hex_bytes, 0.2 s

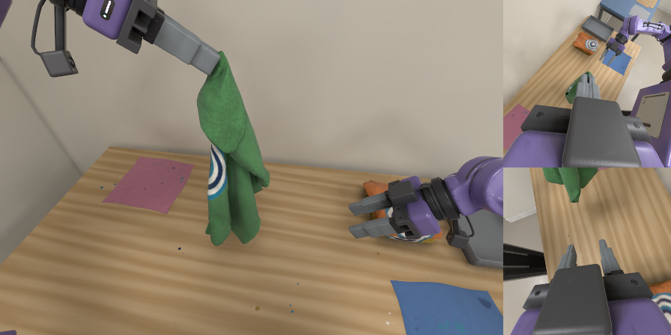R 210 402 268, -70 69 18, 29 4 96, 45. L -58 112 317, 76 62 21, 27 0 -96, 2. Base. Head 8 44. Camera 681, 0 69 72, 100 0 0

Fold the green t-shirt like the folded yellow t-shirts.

8198188A38668F57818508078047F56EF81B8D1F7E800800800800800
